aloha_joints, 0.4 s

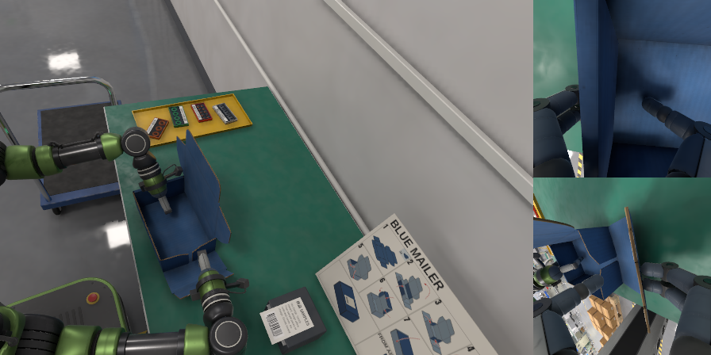R joints 22 5 88 79 -105 89, 486 -185 85, 8 62 -78, -10 -77 -63, 46, tips 0 -32 130, 12 31 131, -12 32 131. L joints -6 -4 100 36 -82 93, 474 123 7, 18 5 -98, 3 -100 -4, 47, tips 0 34 130, 12 -31 130, -12 -30 130. Torso joints 646. Base. Camera 354 -502 913, 40 50 -76, 88 -45 16
[-0.106, -0.074, 1.748, 0.631, -1.433, 1.625, 0.38, 0.000, 0.034, 0.130, 0.012, -0.031, 0.130, -0.012, -0.030, 0.130, 0.391, 0.080, 1.534, 1.378, -1.833, 1.559, 0.37, 0.000, -0.032, 0.130, 0.012, 0.031, 0.131, -0.012, 0.032, 0.131, 0.646, 0.000, 0.000, 0.000]

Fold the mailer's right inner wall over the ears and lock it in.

[-0.120, -0.073, 1.726, 0.607, -1.414, 1.631, 0.46, 0.000, 0.044, 0.134, 0.012, -0.031, 0.130, -0.012, -0.030, 0.130, 0.215, 0.053, 1.663, 1.402, -1.765, 1.685, 0.36, 0.000, -0.032, 0.130, 0.012, 0.031, 0.131, -0.012, 0.030, 0.131, 0.646, 0.000, 0.000, 0.000]
